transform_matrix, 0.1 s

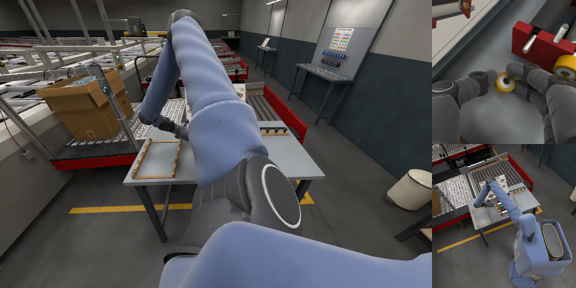R 450 -896 41, -42 -59 -68, -76 64 -8, 17, tips 0 -20 175, 15 12 175, -15 25 179. Base. Head -74 37. Camera 79 -93 653, 22 -77 -60, -96 -28 0
matrix: -0.485 -0.765 -0.425 0.450 -0.487 0.639 -0.595 -0.896 0.726 -0.081 -0.682 0.041; gripper: 0.017; thumb: 0.000 -0.020 0.175; index: 0.015 0.012 0.175; middle: -0.015 0.025 0.179
base: 0.000 0.000 0.000
head: -1.288 0.640

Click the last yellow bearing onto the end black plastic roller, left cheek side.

matrix: -0.713 -0.523 -0.468 0.451 -0.241 0.808 -0.537 -0.896 0.659 -0.270 -0.702 0.045; gripper: 0.000; thumb: 0.000 -0.004 0.169; index: 0.015 0.007 0.173; middle: -0.015 0.003 0.171
head: -1.287 0.640
